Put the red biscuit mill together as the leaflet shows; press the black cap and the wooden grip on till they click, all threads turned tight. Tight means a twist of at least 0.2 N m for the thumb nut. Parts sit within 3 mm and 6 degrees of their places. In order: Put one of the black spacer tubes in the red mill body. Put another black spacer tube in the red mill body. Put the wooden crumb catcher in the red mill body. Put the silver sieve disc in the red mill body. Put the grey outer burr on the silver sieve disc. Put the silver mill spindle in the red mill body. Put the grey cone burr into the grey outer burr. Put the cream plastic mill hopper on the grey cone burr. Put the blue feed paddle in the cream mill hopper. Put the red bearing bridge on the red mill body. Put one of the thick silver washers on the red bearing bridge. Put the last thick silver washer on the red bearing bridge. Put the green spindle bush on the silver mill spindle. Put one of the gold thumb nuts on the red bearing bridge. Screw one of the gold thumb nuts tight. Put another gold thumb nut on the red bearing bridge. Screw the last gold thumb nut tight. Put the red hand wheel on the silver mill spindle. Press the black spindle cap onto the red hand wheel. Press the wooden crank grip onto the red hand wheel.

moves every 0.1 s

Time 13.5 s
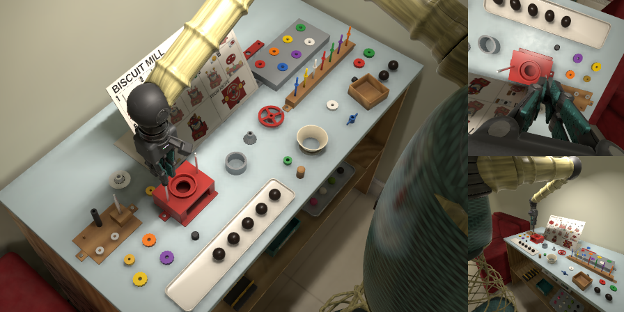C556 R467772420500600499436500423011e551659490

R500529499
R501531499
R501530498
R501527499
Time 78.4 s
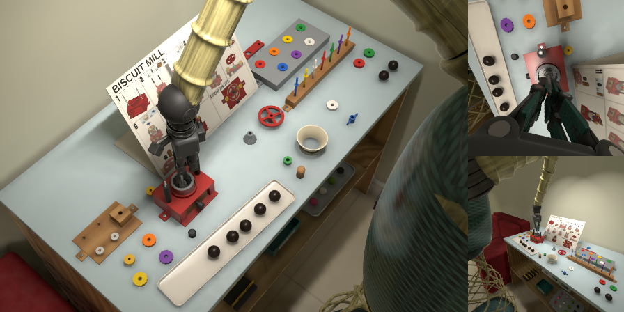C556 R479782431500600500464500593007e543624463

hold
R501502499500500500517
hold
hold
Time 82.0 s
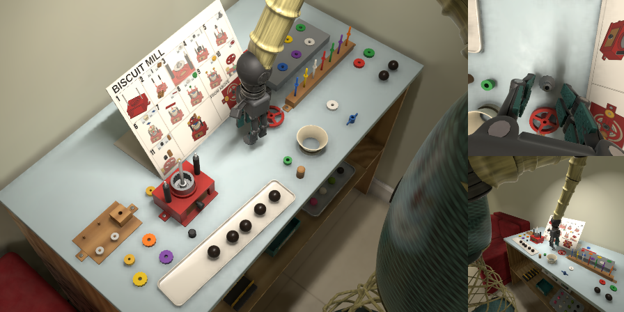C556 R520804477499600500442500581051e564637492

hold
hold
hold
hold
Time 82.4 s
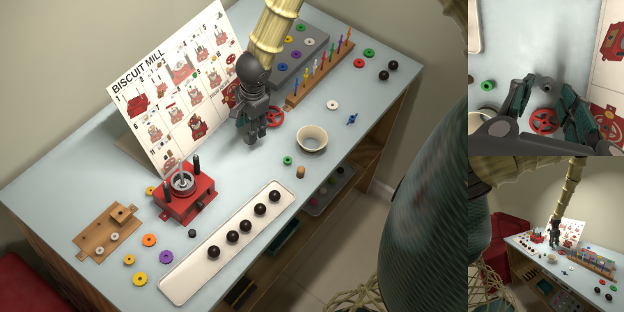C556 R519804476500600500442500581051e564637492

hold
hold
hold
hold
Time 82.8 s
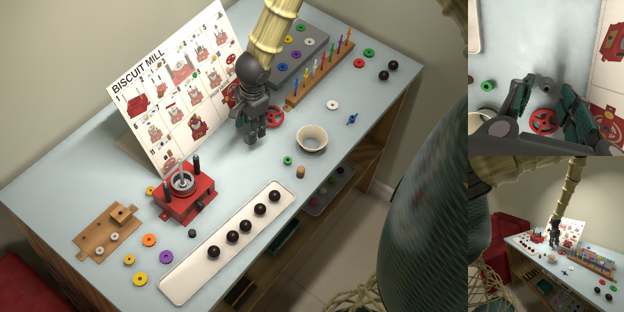C556 R519804476500600500442500581051e564637492

hold
hold
hold
hold
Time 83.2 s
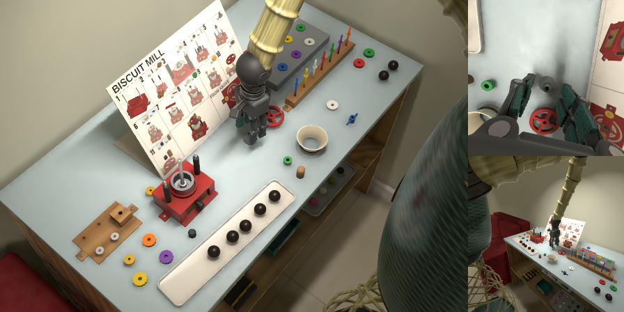C556 R519804476500600500442500581051e564637492

hold
hold
hold
hold
R499505500500500500482
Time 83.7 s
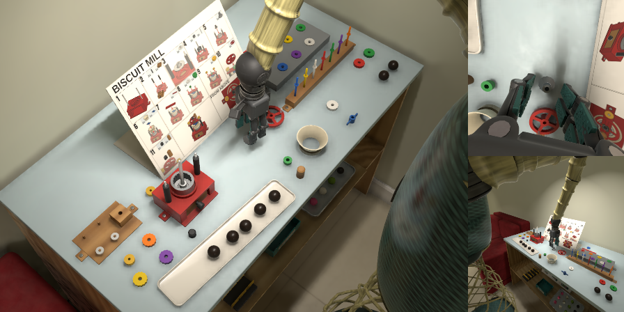C556 R519804476500600500442500581051e564637492

R499511500
R499515499
R500515499
R500510499501500500500
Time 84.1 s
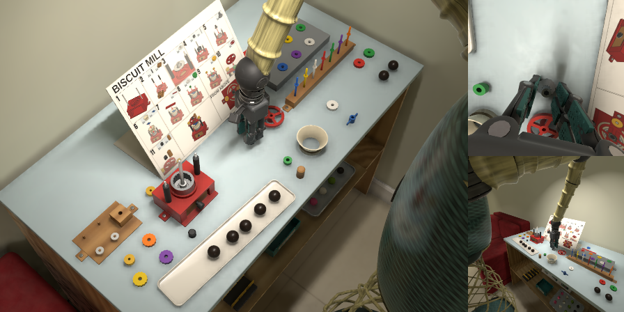C556 R519809477500600500442500581032e561641492

hold
hold
hold
R500500499500500500467
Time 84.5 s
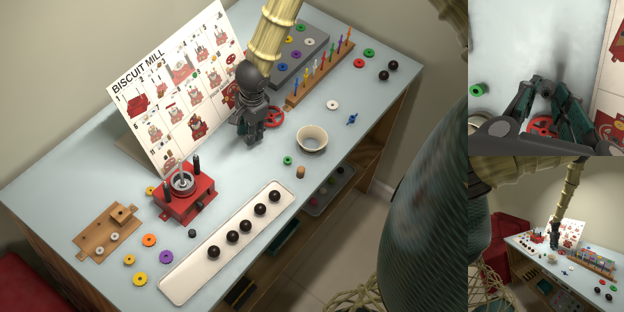C556 R519810477500600500442500581033e560642491

hold
hold
hold
hold
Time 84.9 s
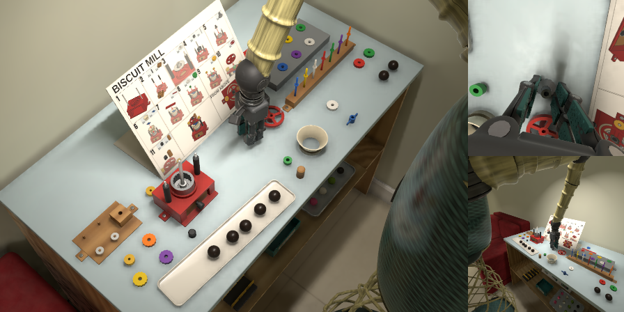C556 R519810477500600500441500581025e560642491

hold
hold
hold
R499495499
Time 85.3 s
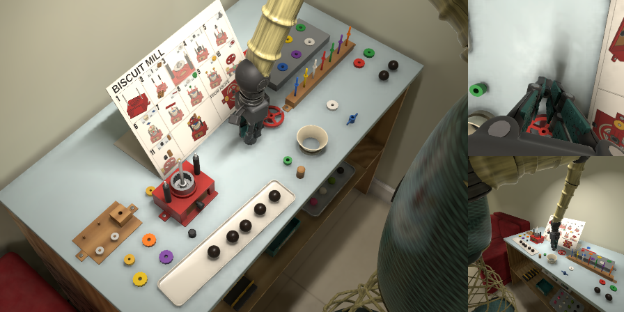C556 R519810477500600500441500581013e560642491

R500486499
R499472497e533483516
R496460494e538476515
R492459490500498500500e537478514
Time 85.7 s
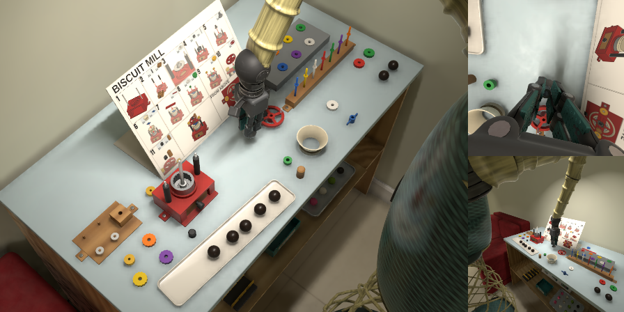C556 R519802476499600500441499581013e565633491

R487468485500495500500e529487512
R482476480500493499500e521493510
R477479475500492499500e515496508
R472478471500491500500e512496506
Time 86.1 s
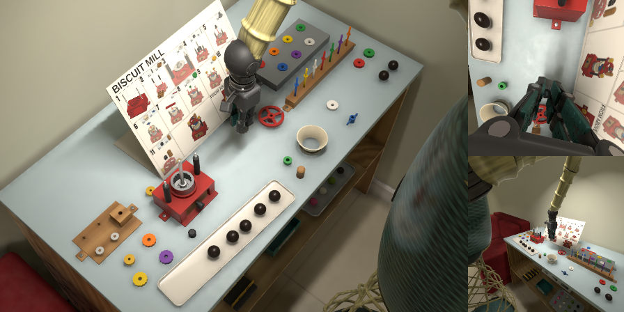C556 R511787468500600501434500575013e566627488

R469475468500490500500e510495504
R468474466499489500500e509496504
R468474465499488500500
R468475466500489500500
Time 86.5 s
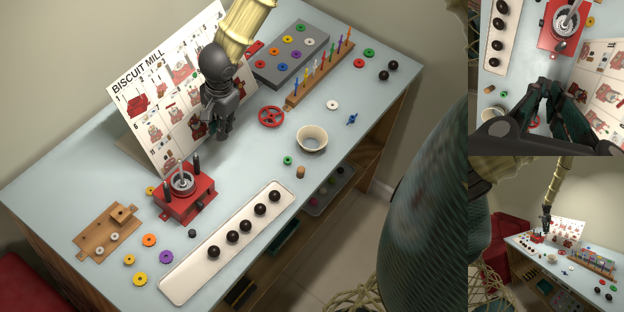C556 R498776454500600500423500563013e561624482

R468475465500489500500
R468476465500489501500
R469478465500489501500e501499500
R472481468500489501500e499501500
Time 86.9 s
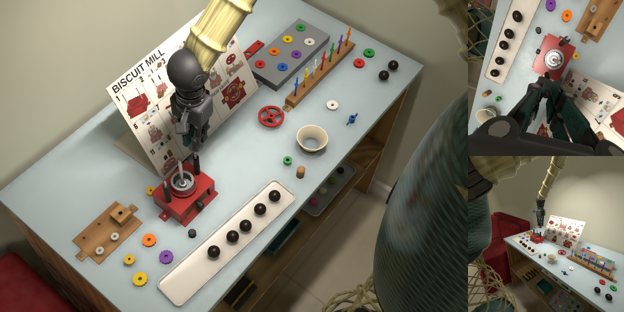C556 R483766438500600501413500550013e555622476

R478486473499490500500e500504503
R487494482499493500500e500508506
R497503491e500512509
R505506498
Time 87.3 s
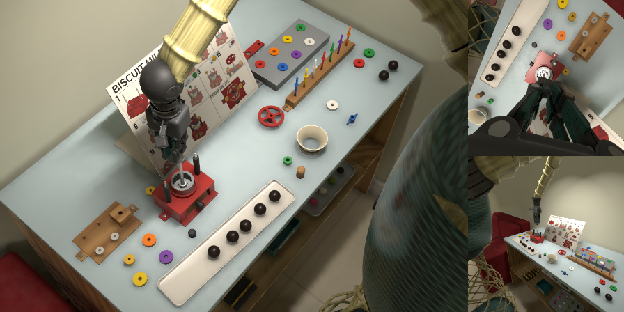C556 R474764430501600500409501540013e553622473

hold
hold
hold
hold
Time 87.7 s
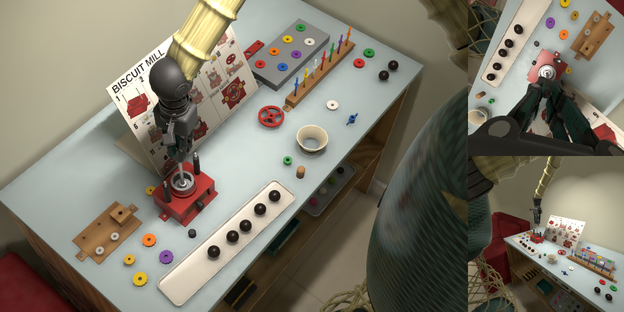C556 R477764431499600499409500541013e553622474

hold
R495503496501500500500
R495502496
R496502496
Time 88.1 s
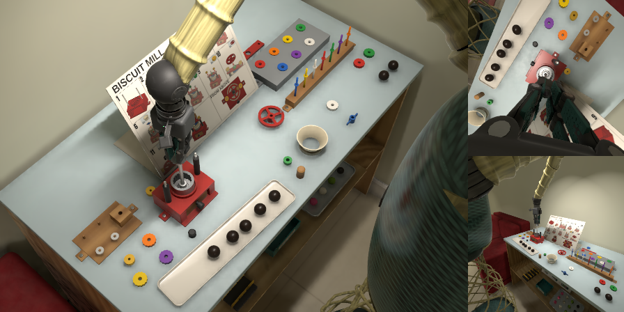C556 R475765430500600500409500541013e551623472

R498501497
R502500499
hold
hold
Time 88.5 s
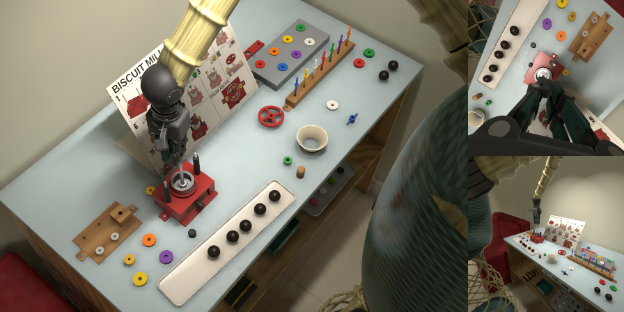C556 R474765429500600500409500540013e552623473

R501499498
hold
hold
hold
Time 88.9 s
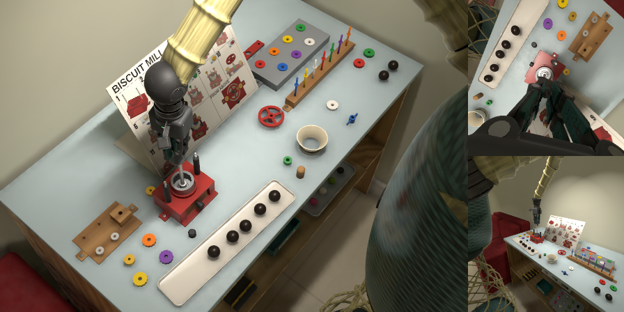C556 R474765430500600500409500541013e552623473

hold
hold
hold
hold
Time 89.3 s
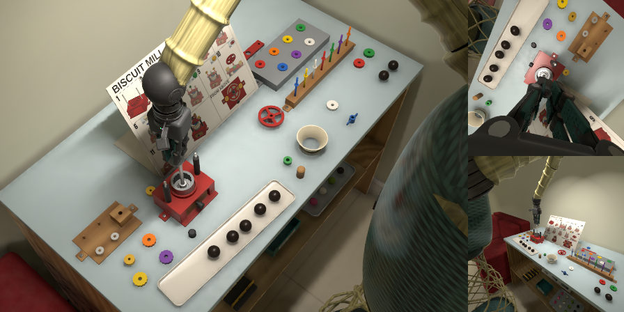C556 R474765429500600500409500540013e552623473

hold
hold
hold
R503499499
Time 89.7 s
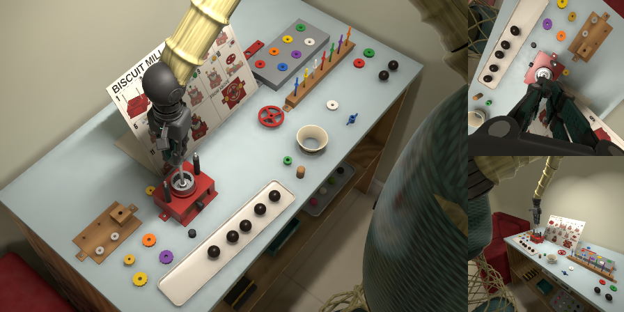C556 R474765429500600500409500541013e552623473

R505498500
R504498500
hold
hold
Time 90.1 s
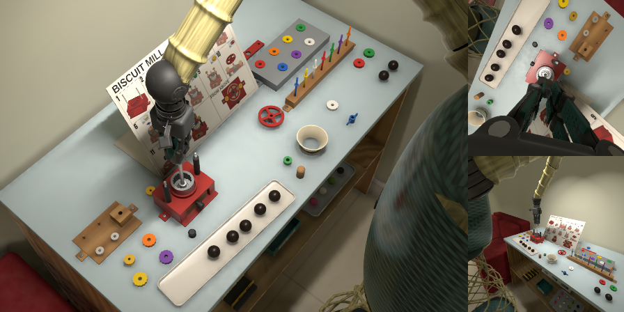C556 R475765430500600500409500541013e553622473

hold
hold
hold
hold
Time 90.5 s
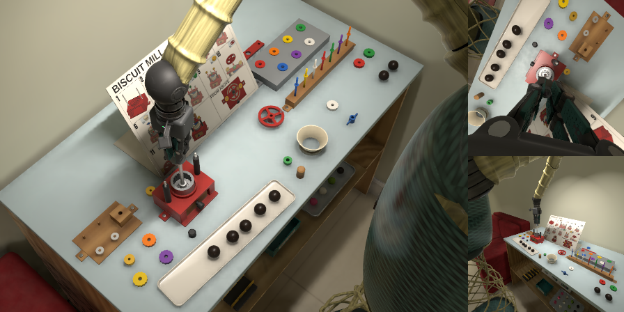C556 R475765430500600500409500541013e553622473

hold
hold
hold
R502500499
R503500499
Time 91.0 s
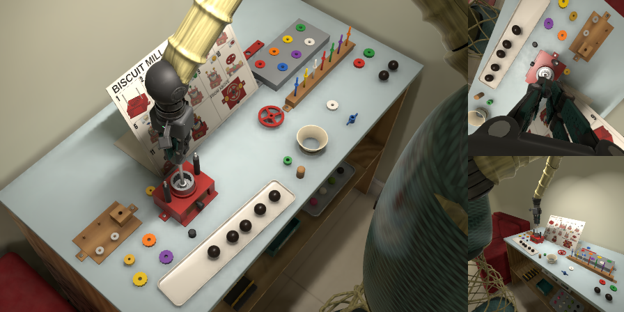C556 R475765430500600500409500541013e553622473

R502499499
hold
hold
hold
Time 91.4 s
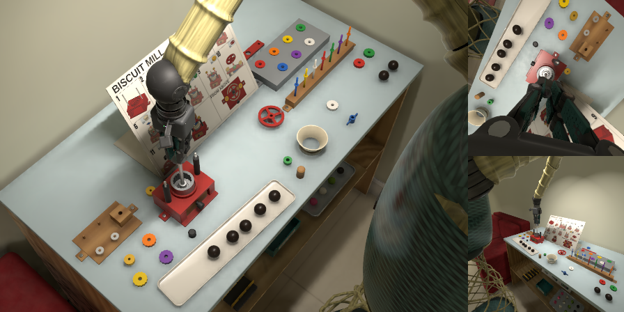C556 R476764430500600500409500541013e554622474

R501504498
R501507498
R501508498
R500507498
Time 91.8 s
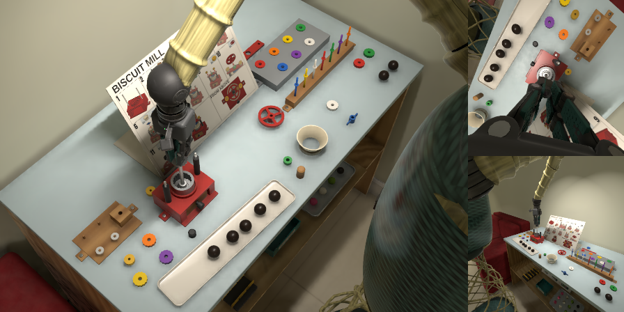C556 R476767430500600500409500541013e553623473

R500508498
R501510499
R501513499
R500513498
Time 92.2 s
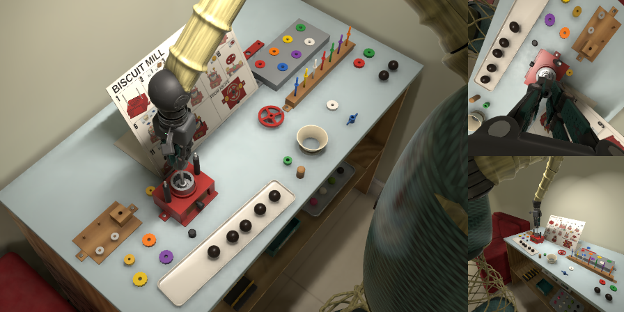C556 R476772430500600500409500540013e551626473

R500508498
hold
hold
R501510498
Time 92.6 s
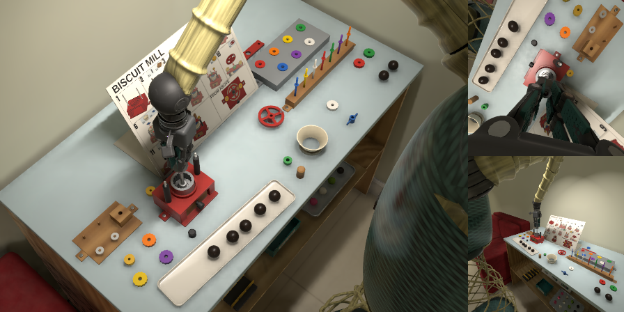C556 R476773430500600500409500540013e550627473

R501521499e486525502
R500528499e484529501
R499528498e484531502
R501528498e485532503
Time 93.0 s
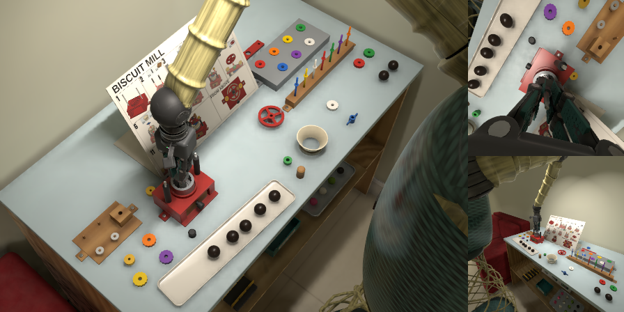C556 R475784430500600500409500541013e545633472

R502526498e487530503
R501520498e490527504
R501513499e493522504
R500506499
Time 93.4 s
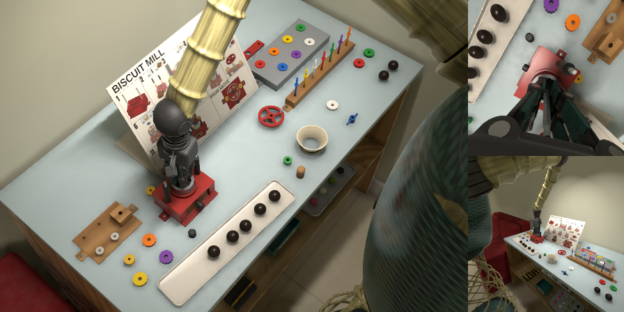C556 R476792430500600500409500541013e541638471

R501502498
hold
hold
R501503498500500500512
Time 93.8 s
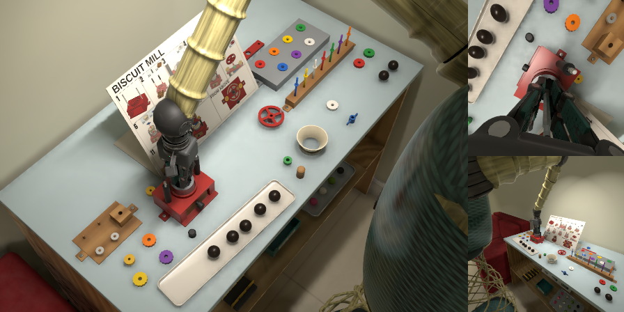C556 R476792430500600500409500541013e541638470

hold
hold
hold
R501493498
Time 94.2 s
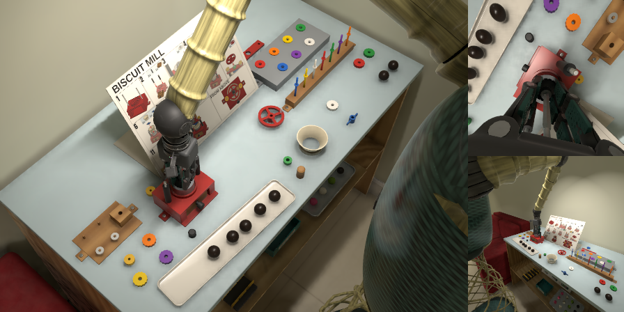C556 R476793430500600500409500541025e541639470

R501481498
R500467499
R500456499
R502452499500500500503e518485511
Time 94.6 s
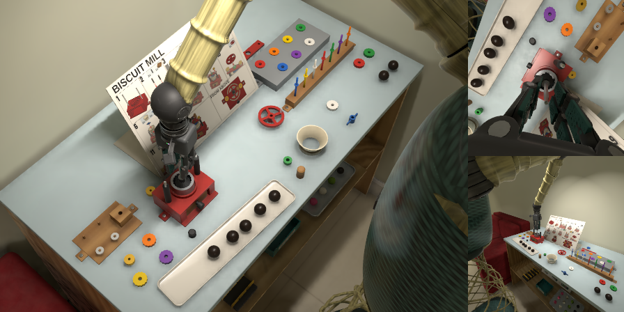C556 R476778430499600500409499541025e547631472

R506455500500500499503e518486510
R513468504500500499512
R525489510
R534506516500500500515
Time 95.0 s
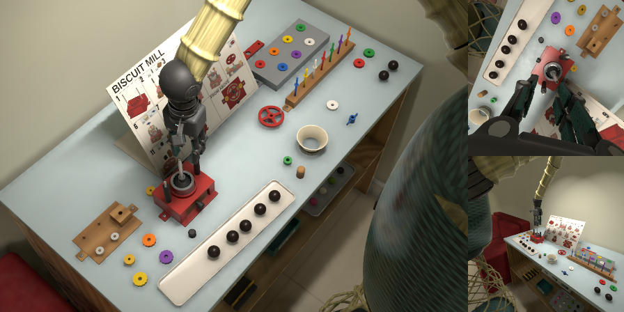C556 R482767433500600500409500541039e556621476

R540516518
R543518519500500500517
R545519520e513509517
R545519520501500500518e512509516
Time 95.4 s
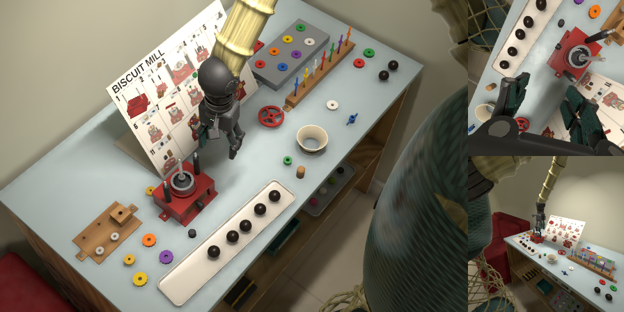C556 R502775443499600499409500540071e565619482

R545520520e513512519
R545520520501500499519e513514520
R545520520e513514519
R545520520501500500516e514515519
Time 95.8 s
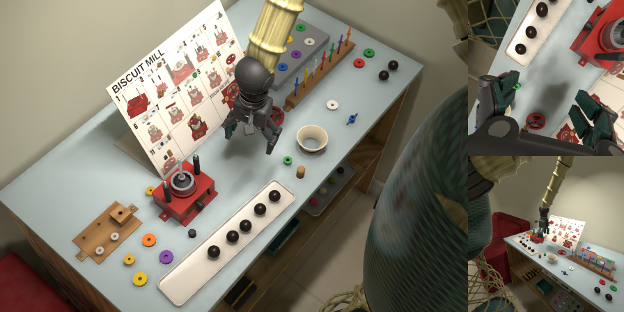C556 R521783452500600500408500540101e571620487

R546520520e515516520
R546520519500501499504e516517521
R546521519e518519522
R546521520501500500500e520521523
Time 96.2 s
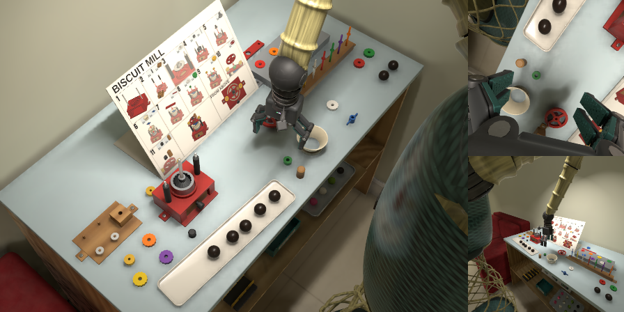C556 R541792462500600499409500541112e581624495

R545521520e522523524
R544522518e522523522
R541522517e519523518
R531521512e511521513
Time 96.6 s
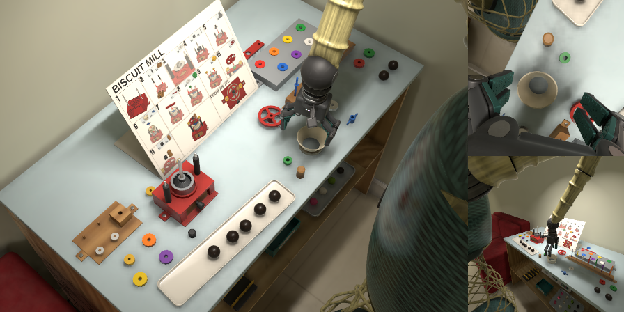C556 R559800471499600499409499541112e596633507

R516519504e499519508
R503514498e493514503
R494507495501500498500e494506500
hold
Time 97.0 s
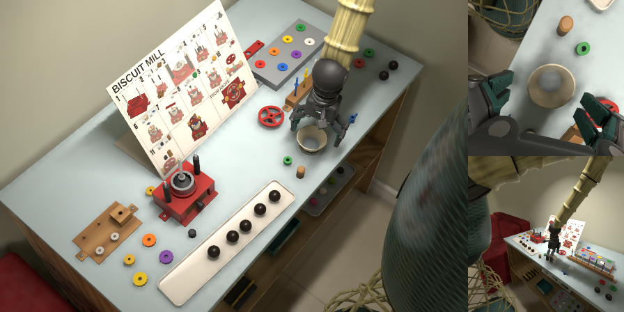C556 R564805473499600499409499541112e594639509

hold
hold
R500499497
hold
